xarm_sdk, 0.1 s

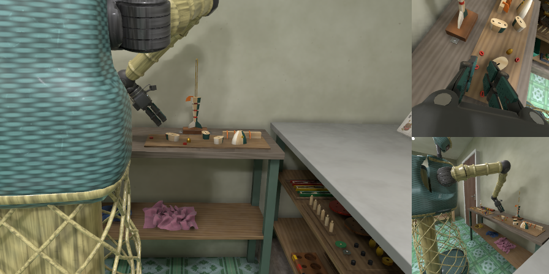R 744 -220 91, 9 -64 -77, -99 -12 -1, 25. Base. Camera -826 -316 463, 96 -7 -28, -6 -100 3
arm.set_servo_cartesian([744.0, -220.4, 91.3, -179.2, -40.0, -83.5])
arm.set_gripper_position(188)
base.move(0.0, 0.0, 0.0)

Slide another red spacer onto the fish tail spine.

arm.set_servo_cartesian([720.4, -201.1, 68.8, -179.7, -39.3, -81.4])
